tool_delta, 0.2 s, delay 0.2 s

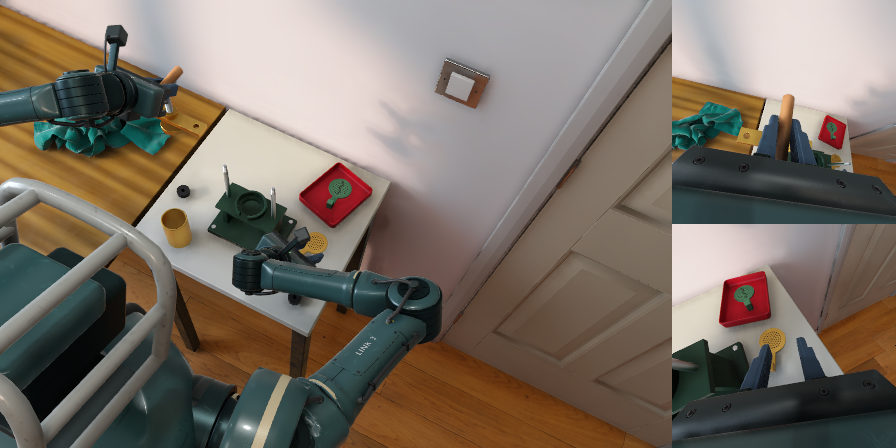R 37 1068 539, 52 66 54, 73 -2 -68, 36. L -232 775 700, 34 63 70, 90 -1 -43, 17. Base. Camera 1138, 7 87 49, 100 -9 0

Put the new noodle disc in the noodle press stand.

R454464484489510509500 L500500499500500500485 B500500500
